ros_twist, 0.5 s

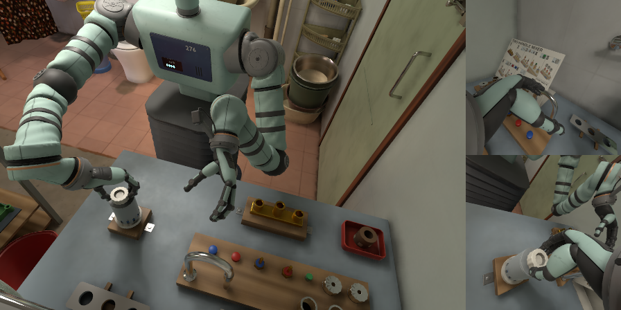R 540 34 144, 0 0 -100, -67 74 0, 34, tips 13 16 104, 18 63 105, 3 62 105. L 531 240 224, 72 -39 -57, -47 -88 0, 74, tips 12 4 105, 18 -82 105, 3 -83 105. Base. Camera 788 353 689, -65 -15 -75, -32 94 9

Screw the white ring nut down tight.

right_twist: {linear: {x: 0.001, y: -0.001, z: -0.003}, angular: {x: 0.00, y: -0.01, z: -1.60}}
right_gripper: {position: 0.018}
right_thumb: {thumb_x: 0.001, thumb_y: 0.010, thumb_z: -0.002}
right_index: {index_x: 0.000, index_y: -0.008, index_z: -0.001}
right_middle: {middle_x: 0.000, middle_y: -0.004, middle_z: -0.002}
left_twist: {linear: {x: 0.000, y: -0.001, z: 0.000}, angular: {x: 0.00, y: 0.00, z: 0.00}}
left_gripper: {position: 0.074}
left_thumb: {thumb_x: 0.000, thumb_y: 0.000, thumb_z: 0.000}
left_index: {index_x: 0.000, index_y: 0.000, index_z: 0.000}
left_middle: {middle_x: 0.000, middle_y: 0.000, middle_z: 0.000}
cmd_vel: {linear: {x: 0.000, y: 0.000}, angular: {z: 0.000}}
